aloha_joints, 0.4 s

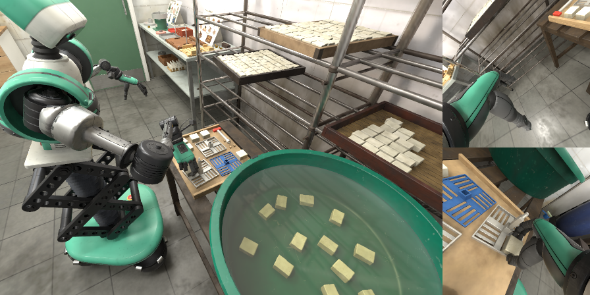R joints 73 42 -95 113 44 -109 151, 416 -196 707, 0 0 -100, 22 -98 0, 44, tips 16 17 124, 24 76 125, 6 77 125, -10 40 63, -21 40 57. L joints -35 19 51 144 56 -75 -11, 289 404 813, 0 0 -100, -100 0 0, 96, tips 15 12 123, 21 -106 124, 4 -106 125, -13 -107 122, -28 -104 102. Torso joints 193. Base. Camera 271 -834 1390, 32 68 -66, 91 -42 0
[-0.619, 0.329, 0.897, 2.506, 0.976, -1.307, -0.187, 1.00, 0.015, 0.012, 0.123, 0.021, -0.106, 0.124, 0.004, -0.106, 0.125, -0.013, -0.107, 0.122, -0.028, -0.104, 0.102, 1.269, 0.738, -1.662, 1.964, 0.762, -1.905, 2.640, 0.46, 0.016, 0.017, 0.124, 0.024, 0.076, 0.125, 0.006, 0.077, 0.125, -0.010, 0.040, 0.063, -0.021, 0.040, 0.057, 0.193, 0.000, 0.000, 0.000]

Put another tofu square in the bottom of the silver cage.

[-0.619, 0.328, 0.898, 2.507, 0.977, -1.307, -0.187, 1.00, 0.015, 0.012, 0.123, 0.021, -0.106, 0.124, 0.004, -0.106, 0.125, -0.013, -0.107, 0.122, -0.028, -0.104, 0.102, 1.286, 0.752, -1.640, 1.997, 0.784, -1.937, 2.634, 0.50, 0.016, 0.016, 0.124, 0.024, 0.078, 0.125, 0.006, 0.078, 0.125, -0.010, 0.040, 0.066, -0.021, 0.040, 0.058, 0.193, 0.000, 0.000, 0.000]
